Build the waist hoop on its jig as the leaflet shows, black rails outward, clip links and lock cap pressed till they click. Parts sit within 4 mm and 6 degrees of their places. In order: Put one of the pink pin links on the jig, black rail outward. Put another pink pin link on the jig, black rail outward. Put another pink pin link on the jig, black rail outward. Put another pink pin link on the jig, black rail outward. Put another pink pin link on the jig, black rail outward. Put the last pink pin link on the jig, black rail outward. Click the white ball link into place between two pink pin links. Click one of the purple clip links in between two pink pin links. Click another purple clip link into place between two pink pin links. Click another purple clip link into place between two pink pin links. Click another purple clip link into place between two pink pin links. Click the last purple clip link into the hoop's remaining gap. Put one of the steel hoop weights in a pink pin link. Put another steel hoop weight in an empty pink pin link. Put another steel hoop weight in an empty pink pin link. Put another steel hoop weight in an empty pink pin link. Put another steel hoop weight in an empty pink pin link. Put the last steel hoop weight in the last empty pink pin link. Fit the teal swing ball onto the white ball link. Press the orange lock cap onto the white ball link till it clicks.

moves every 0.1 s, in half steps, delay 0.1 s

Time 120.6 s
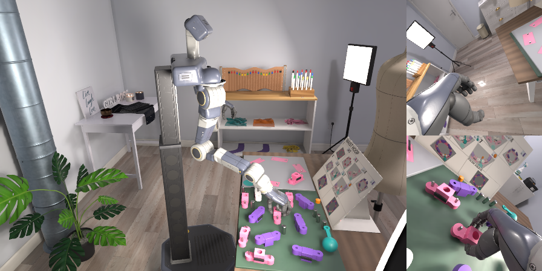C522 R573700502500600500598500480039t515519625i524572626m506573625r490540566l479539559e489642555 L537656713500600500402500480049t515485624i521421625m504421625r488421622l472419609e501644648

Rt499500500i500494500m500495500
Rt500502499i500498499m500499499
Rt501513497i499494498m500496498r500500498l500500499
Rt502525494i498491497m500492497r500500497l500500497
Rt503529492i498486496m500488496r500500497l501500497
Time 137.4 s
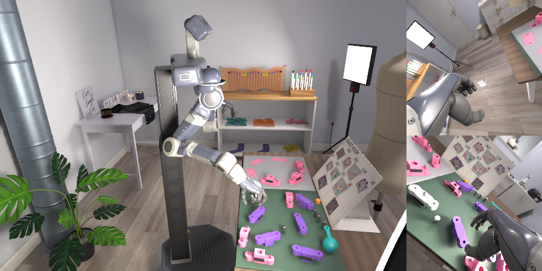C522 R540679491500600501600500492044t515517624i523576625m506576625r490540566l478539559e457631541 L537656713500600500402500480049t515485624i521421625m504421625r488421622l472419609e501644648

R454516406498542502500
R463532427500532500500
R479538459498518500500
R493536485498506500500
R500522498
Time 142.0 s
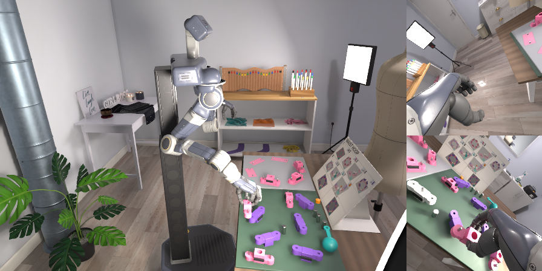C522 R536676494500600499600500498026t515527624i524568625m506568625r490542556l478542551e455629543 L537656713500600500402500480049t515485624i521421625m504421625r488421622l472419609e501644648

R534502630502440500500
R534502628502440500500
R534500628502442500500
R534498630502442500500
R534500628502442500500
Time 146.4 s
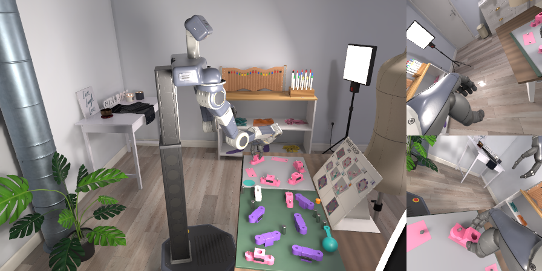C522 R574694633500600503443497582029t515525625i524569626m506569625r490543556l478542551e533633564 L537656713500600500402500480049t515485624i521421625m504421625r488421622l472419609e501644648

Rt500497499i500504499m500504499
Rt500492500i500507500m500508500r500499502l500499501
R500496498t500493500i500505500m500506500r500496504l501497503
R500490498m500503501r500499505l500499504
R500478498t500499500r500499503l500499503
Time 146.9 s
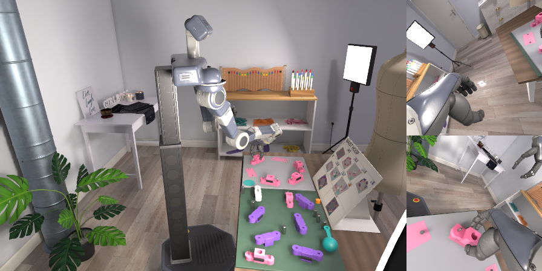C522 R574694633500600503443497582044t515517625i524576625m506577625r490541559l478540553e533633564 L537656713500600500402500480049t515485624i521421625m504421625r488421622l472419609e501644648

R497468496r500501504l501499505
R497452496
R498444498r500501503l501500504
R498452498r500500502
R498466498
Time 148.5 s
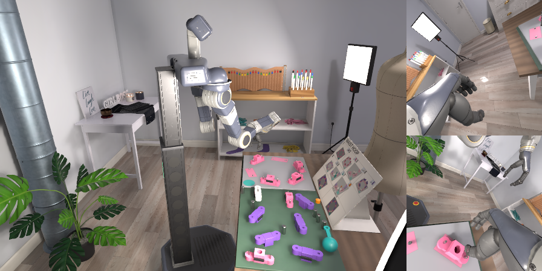C522 R569679640499600503434497575044t515517625i524576625m506577625r490540566l479539560e537634567 L523656716500600500405500468049t515485624i521421625m504421625r488421622l472419609e495644647

B503492537
B501496518
hold
hold
hold
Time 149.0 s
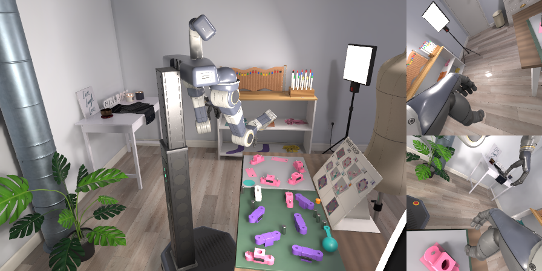C522 R564679647499600503426498567044t515517625i524576625m506577625r490540566l479539560e541634571 L510656717500600500409500458049t515485624i521421625m504421625r488421622l472419609e490644645

hold
hold
R508500476500510500500t500498500i500503500m500502500
R515500453500520500500
R523500427500530500500
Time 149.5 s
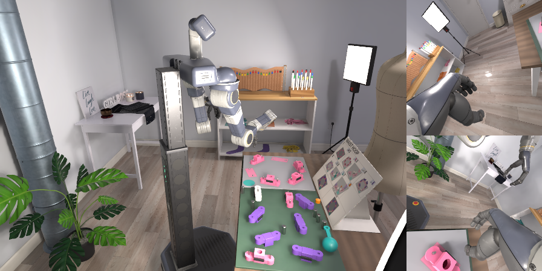C522 R565679645499600503428498569045t515517625i524577625m506577625r490540566l479539560e540635569 L510656717500600500409500458049t515485624i521421625m504421625r488421622l472419609e490644645

R530500408500540500500
R535502394500546500500
R539502386498550500500
R541502384498550500500
R541502384498550500500
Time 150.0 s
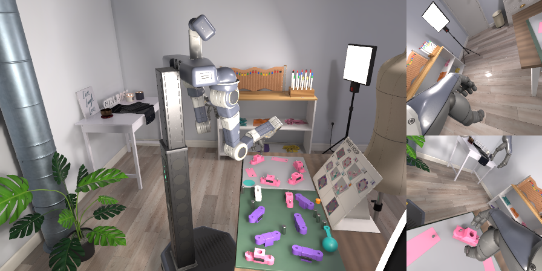C522 R574680620500600503459498591049t515515624i524579625m506578626r490540566l479539560e529643551 L510656717500600500409500458049t515485624i521421625m504421625r488421622l472419609e490644645

R542502382498550502500
R540502382498552502500
R539502384498552500500
R541502384498550500500
R541502384498550500500
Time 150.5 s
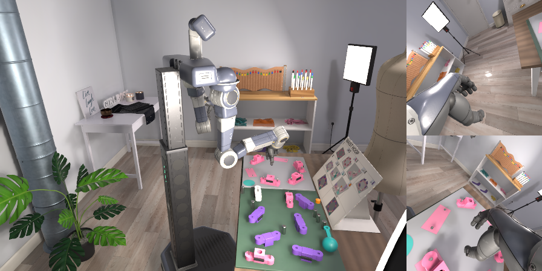C522 R585680589501600502507498600049t515515624i524579625m506578626r490540566l479539560e516646540 L510656717500600500409500458049t515485624i521421625m504421625r488421622l472419609e490644646

R541502384498550500500
R539502384498550500500
R541500384500552500500
R541500384500552500500
R539502384498550502500
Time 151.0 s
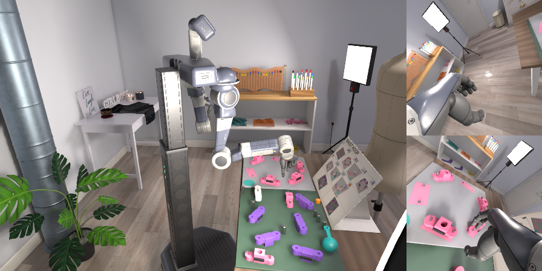C522 R597681557501600501552499585049t515515624i524579625m506578626r490540566l479539560e512645539 L510656717500600500409500458049t515485624i521421625m504421625r488421622l472419609e490644646

R542502382498550500500
R541502386498550500500
R535508398498546500500
R527516416498538500500
R517524447500524500500
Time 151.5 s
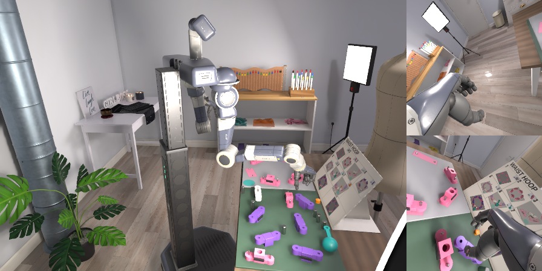C522 R608682526500600501585500552049t515515624i524579625m506578626r490540566l479539560e520645542 L510656717500600500409500458049t515485624i521421625m504421625r488421622l472419609e490644646

R508528476500510500500
R502520494
hold
R498500500
hold
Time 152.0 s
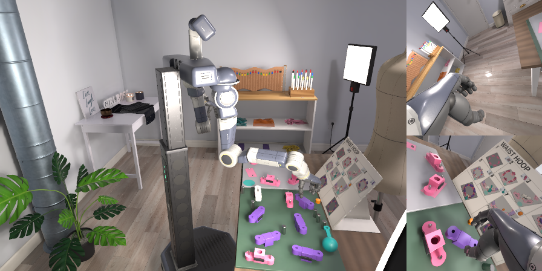C522 R611688519500600501591500542049t515515624i524579625m506578626r490540566l479539560e523645542 L510656717500600500409500458049t515485624i521421625m504421625r488421622l472419609e490644646

hold
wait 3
R496510502
R496524504498502500500
R496536502
R496542500
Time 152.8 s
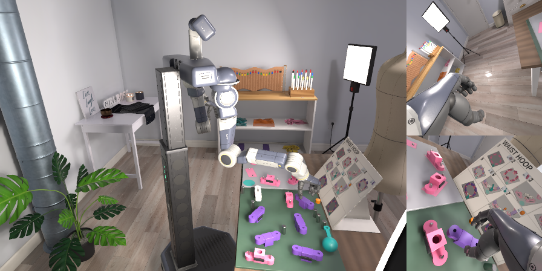C522 R610690519500600500591500542049t515515624i524579625m506578626r490540566l479539560e521645542 L510656717500600500409500458049t515485624i521421625m504421625r488421622l472419609e490644646

R498536498
R498526498
R498514498
hold
hold
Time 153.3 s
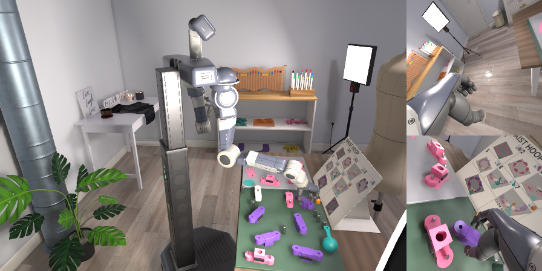C522 R610698519500600500591501542049t515515624i524579625m506578626r490540566l479539560e521645542 L510656717500600500409500458049t515485624i521421625m504421625r488421622l472419609e490644646

hold
R500502500t500506500i500495500m500495500
R500504500
Ri500495500m500495500
Rt500505500i500495500m500495500
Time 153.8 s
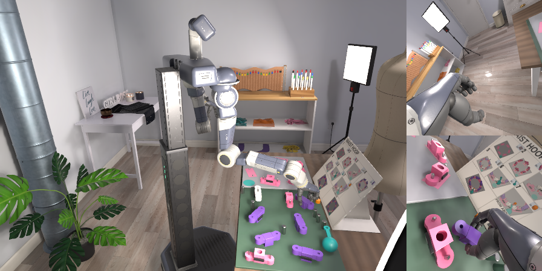C522 R610699519500600500591501542039t515520625i524574625m506574625r490540566l479539560e521645542 L510656717500600500409500458049t515485624i521421625m504421625r488421622l472419609e490644646

Ri500495500m500495500
Rt500505500i500495500m500494500
Rt501505499i499498500m500497499
Rt501516496i499494498m500493497r500500498l500500498
Rt502526492i498489497m499489495r500500497
Rt502528491i499487496m499487495r500500497l501500497
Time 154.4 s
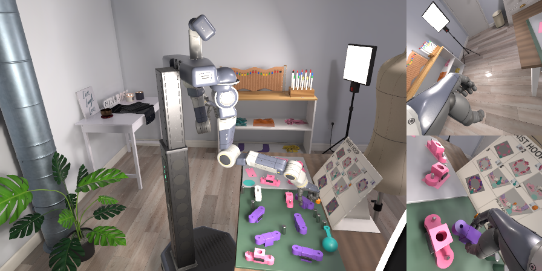C522 R610699519500600499591500542033t515522625i524570626m507570626r490540565l479539559e521645542 L510656717500600500409500458049t515485624i521421625m504421625r488421622l472419609e490644646

Ri499486496m499486495r500500497
Rr500500497l501501497
R498498500r500500497
R500488500500502500500r500500497l500500498
R502480500500508500500r500501497l500500498
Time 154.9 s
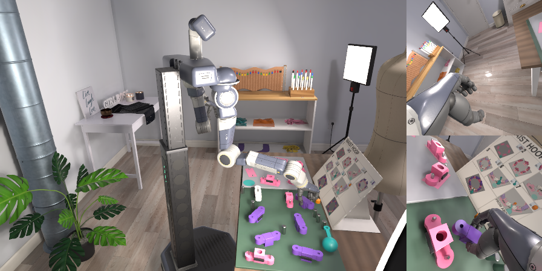C522 R610699519500600499591500542031t515524624i524570625m506570625r490540560l479540555e521645542 L510656717500600500409500458049t515485624i521421625m504421625r488421622l472419609e490644646

R504482498500522498500
R508490497500534498500r500501498l500501498
R512496499500542500500
R514498497500546500500
R512502497500542500500r499501499l500501499
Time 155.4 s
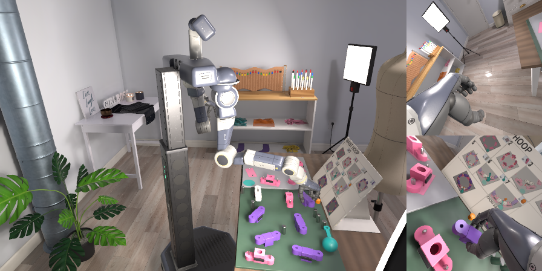C522 R612696519500600500598500519031t515524624i524570625m506570625r491541557l479541552e516646541 L510656717500600500409500458049t515485624i521421625m504421625r488421622l472419609e490644646

R510504499500536500500
R506510498500524498500
R502514498500512498500
hold
R498502500
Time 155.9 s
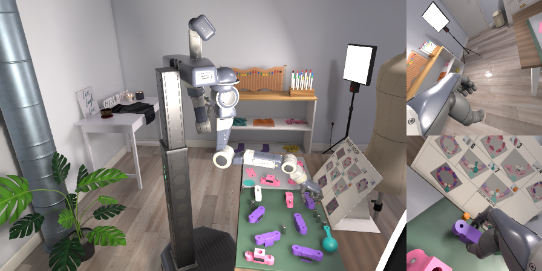C522 R615698518500600500600500491031t515524624i524570625m506570625r490542556l478542551e514646541 L510656717500600500409500458049t515485624i521421625m504421625r488421622l472419609e490644646

hold
hold
R498502500t501514497i499493499m500493498
R500504500t499500500i500499500m500499500
Rt500499500i500502500m500501500
R498500498t500498500i500503500m500503500
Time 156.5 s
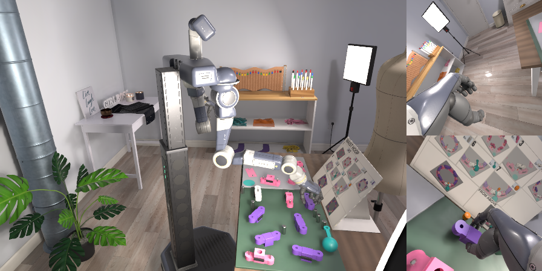C522 R615699519500600500600500491034t514522625i524570625m506571626r490542556l478542551e514646541 L510656717500600500409500458049t515485624i521421625m504421625r488421622l472419609e490644646

Rt501498500i500504500m500504500
Rt501493500i500507500m500508500r500499502l500499501
R500496500i500505500m500505500r500497503l500498504
R500490500t500496500r500499506l500499503
R498474500r500500504l501499505
